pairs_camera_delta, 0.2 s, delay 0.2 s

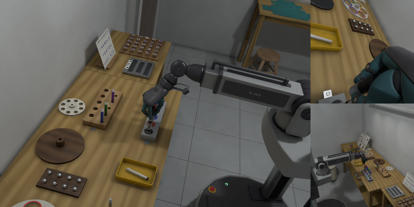R -15 48 1332, -13 77 63, -83 26 -49, 13, tips 15 33 121, 23 60 122, 6 62 123, -8 28 66, -16 30 58. Camera 1021, 13 -77 -62

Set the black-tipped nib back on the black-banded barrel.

position x=+2 y=-8 z=+21 rotation rx=+0.5 ry=-1.3 rz=-1.1 grip=-13 thumb thumb_x=+1 thumb_y=+10 thumb_z=-3 index index_x=+0 index_y=-3 index_z=-1 middle middle_x=+0 middle_y=-6 middle_z=-2 ring ring_x=-1 ring_y=+0 ring_z=-3 little little_x=+1 little_y=+0 little_z=+1
